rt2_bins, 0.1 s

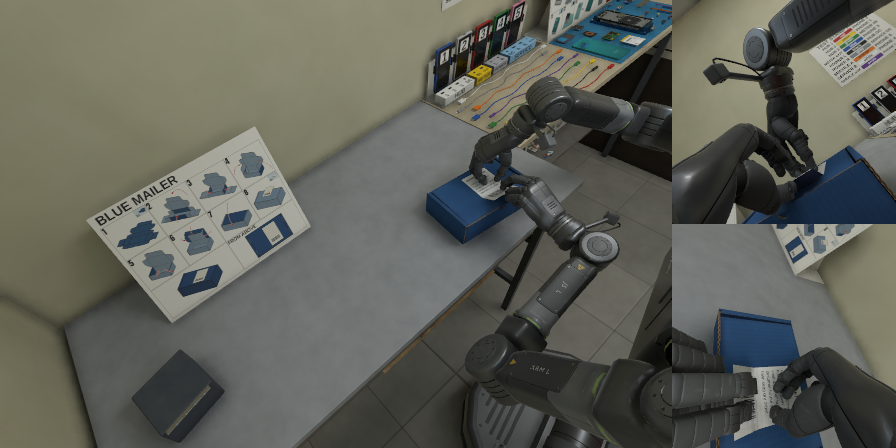R 436 -232 886, -10 -6 -99, 84 52 -12, 14, tips 15 32 125, 24 61 126, 6 61 126, -10 40 66, -21 39 60. L 378 -202 898, 82 -28 -50, -47 16 -87, 10, tips 13 -33 124, 23 -58 125, 6 -59 125, -10 -43 56, -22 -42 51. Base. Camera 232 480 1575, 49 -42 -76, -77 -63 -14

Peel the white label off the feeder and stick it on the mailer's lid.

0 127 128 128 128 128 128 193 128 128 128 128 128 128 128 128 128 128 128 128 128 128 128 127 128 128 128 128 128 243 128 129 128 128 128 128 128 128 128 128 128 128 128 128 128 128 128 128
